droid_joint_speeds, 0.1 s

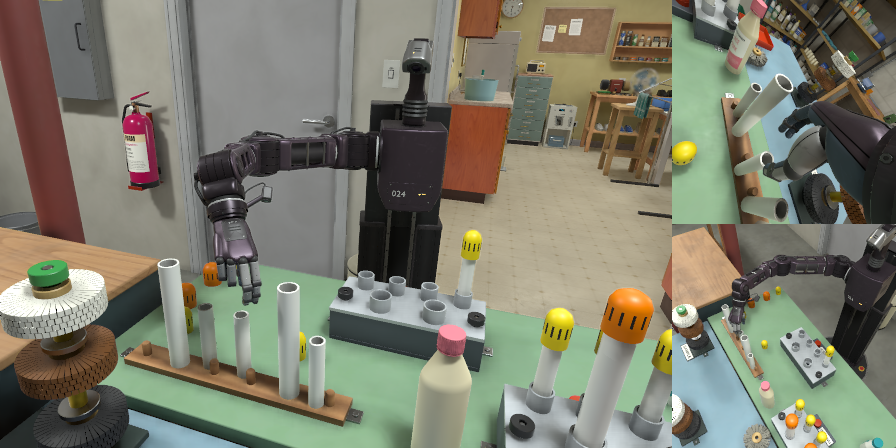R joints 97 45 -90 51 105 -63 -25, 648 -309 1073, 0 0 -100, 88 47 0, 47, tips 13 9 105, 20 69 105, 5 69 105, -8 34 55, -18 33 50. Torso joints 677. Base. Camera 1281 -122 1451, -93 -6 -37, -8 100 3

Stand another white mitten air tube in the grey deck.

[-0.23, -0.01, 0.06, -0.05, 0.00, 0.16, -0.11, 0.41, 0.000, 0.000, 0.000, 0.000, 0.000, 0.000, 0.000, 0.000, 0.000, 0.000, 0.000, 0.000, 0.000, 0.000, 0.000, 0.000, 0.000, 0.000, 0.00]
